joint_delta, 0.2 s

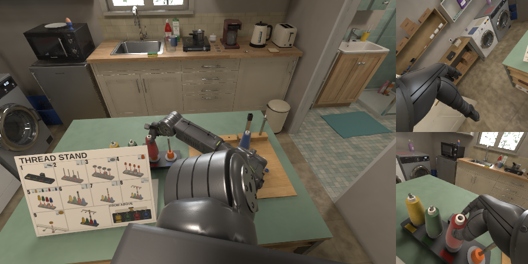R joints -27 41 40 94 40 -47 53, 374 -625 157, 46 19 -87, 40 -92 1, 21, tips 12 16 105, 12 61 105, 5 37 58, -8 34 52, -18 33 47. L joints -20 138 54 114 108 -70 61, 447 157 581, 0 0 -100, -100 0 0, 81, tips 13 10 103, 18 -89 104, 3 -90 105, -11 -90 102, -24 -88 86. Torso joints 931. Base. Head -80 42. Camera 67 -84 727, 13 -73 -67, -98 -17 0

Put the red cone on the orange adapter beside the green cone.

R513488479472490530490485t500506499i501494499m500500500r500500500l500500500 L501499500501500500500500 B500500500
